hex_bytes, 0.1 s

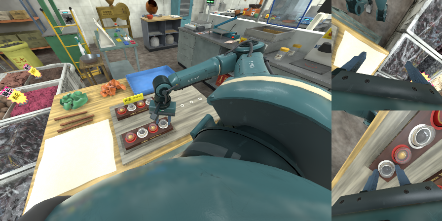R -13 439 334, 0 100 0, -99 0 11, 46. L -392 263 -50, 0 100 0, -68 0 -73, 110. Base. Head -47 47. Camera 509, 0 73 68, 100 0 0

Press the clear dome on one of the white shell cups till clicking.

8018007C1800800800864800800800800800800000800800800800800
